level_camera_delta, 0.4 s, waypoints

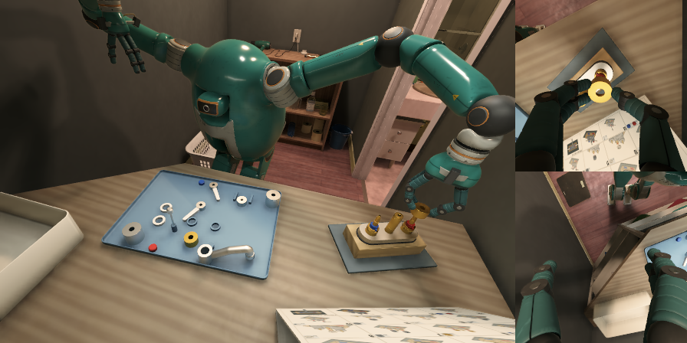R -432 235 837, 0 100 -1, 83 0 -55, 126, tips 0 -75 146, 12 74 147, -12 74 147. L 428 385 378, 0 100 0, 78 0 -63, 27, tips 0 23 145, 12 -21 147, -12 -22 146. Base. Camera 545, 4 63 78, 100 -7 0

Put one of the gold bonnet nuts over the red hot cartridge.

R500500500 L500514500500500500485t500491497i500508498m500507498
